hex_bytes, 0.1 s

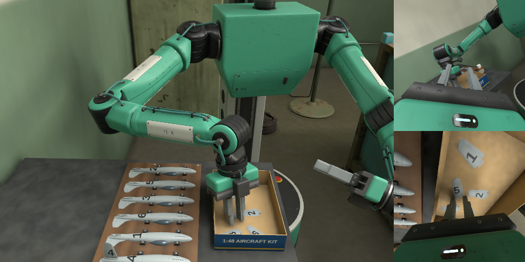R 89 573 572, 9 98 -18, 89 0 45, 18. L 267 436 585, -85 -17 49, 31 60 74, 39. Camera 589, 0 51 86, 100 0 0

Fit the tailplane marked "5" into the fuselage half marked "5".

80380680E800800800D69800800800800800800A4E
